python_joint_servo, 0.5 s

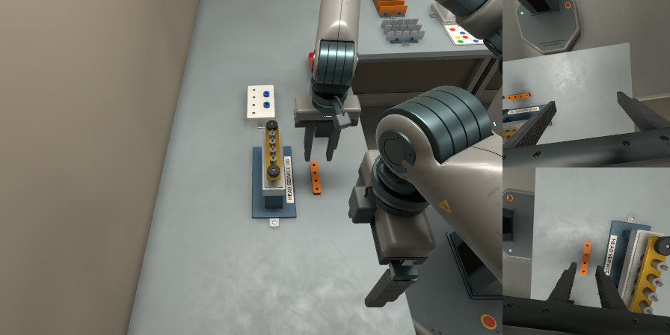R joints 121 18 -117 110 -67 66 -9, 525 -36 102, 1 0 -100, 100 0 1, 40. L joints 125 51 -100 113 117 -97 62, 504 274 247, 0 0 -100, 0 100 0, 128. Torso joints 551. Base. Camera 647 477 729, 5 -61 -79, -100 -1 -5
right.servo_j([2.103, 0.308, -2.040, 1.919, -1.166, 1.154, -0.163])
right.gripper.move(0.040)
left.servo_j([2.179, 0.887, -1.751, 1.968, 2.034, -1.697, 1.077])
left.gripper.move(0.128)
torso.move(0.551)
base.move(0.000, 0.000, 0.000)

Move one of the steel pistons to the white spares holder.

right.servo_j([2.145, 0.331, -1.981, 1.634, -1.038, 1.362, -0.436])
left.servo_j([2.178, 0.886, -1.752, 1.967, 2.033, -1.696, 1.076])
